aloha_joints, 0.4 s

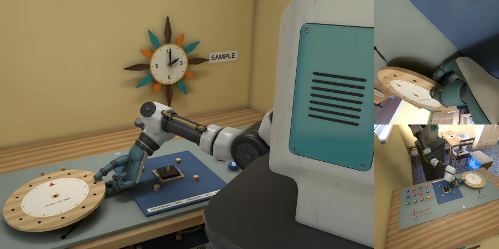R joints 31 6 66 50 -78 110, 605 -116 69, 42 90 -7, -3 -6 -100, 9, tips 15 43 124, 24 66 125, 6 67 125, -10 41 66, -22 39 59. Torso joints 451. Base. Camera -109 524 590, 52 -77 -37, -83 -56 0
[0.534, 0.107, 1.156, 0.881, -1.359, 1.928, 0.09, 0.015, 0.043, 0.124, 0.024, 0.066, 0.125, 0.006, 0.067, 0.125, -0.010, 0.041, 0.066, -0.022, 0.039, 0.059, 0.451, 0.000, 0.000, 0.000]

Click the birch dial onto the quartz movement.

[0.531, 0.110, 1.173, 0.891, -1.365, 1.935, 0.00, 0.020, 0.075, 0.104, 0.021, 0.047, 0.119, 0.005, 0.048, 0.117, -0.010, 0.041, 0.061, -0.021, 0.040, 0.056, 0.451, 0.000, 0.000, 0.000]
